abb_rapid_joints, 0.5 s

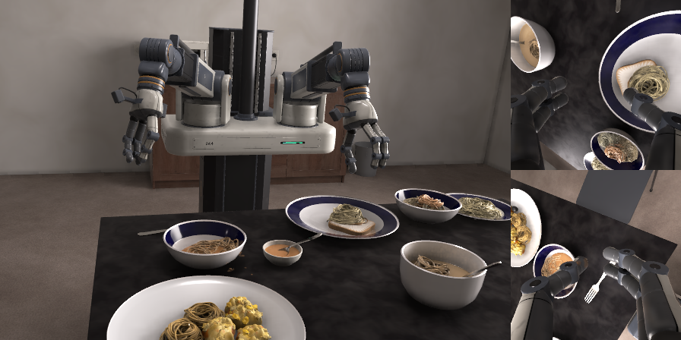R joints 22 105 87 -1 -77 133, 609 -399 191, 42 -19 -89, -84 -45 -30, 19, tips 0 -19 145, 12 17 147, -12 17 146. L joints -8 103 145 -6 -80 21, 693 104 185, 40 4 -91, -89 -23 -40, 70, tips 0 44 144, 12 -43 145, -12 -43 145. Torso joints 533. Camera 1662 -424 483, -92 26 -29, 25 97 5
T_ROB_R: MoveAbsJ [21.8,104.9,86.9,-1.1,-77.2,133.1], vmax, fine, tool0;
T_ROB_R: g_MoveTo 18.5;
T_ROB_R: Set_thumb [0.0,-18.5,145.1];
T_ROB_R: Set_index [11.5,17.0,146.6];
T_ROB_R: Set_middle [-11.5,17.1,146.4];
T_ROB_L: MoveAbsJ [-7.9,103.4,145.1,-5.7,-80.2,21.5], vmax, fine, tool0;
T_ROB_L: g_MoveTo 69.6;
T_ROB_L: Set_thumb [0.0,43.7,144.1];
T_ROB_L: Set_index [11.5,-43.2,145.3];
T_ROB_L: Set_middle [-11.5,-43.0,145.1];
Set_torso [533.2];

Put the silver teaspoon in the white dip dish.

T_ROB_R: g_MoveTo 19.0;
T_ROB_R: Set_thumb [0.0,-18.7,145.1];
T_ROB_R: Set_index [11.5,17.3,146.6];
T_ROB_R: Set_middle [-11.5,16.5,145.6];
T_ROB_L: MoveAbsJ [-6.2,104.1,140.8,-3.8,-80.7,19.5], vmax, fine, tool0;
T_ROB_L: g_MoveTo 69.4;
T_ROB_L: Set_thumb [0.0,43.8,144.1];
T_ROB_L: Set_index [11.5,-43.2,145.2];
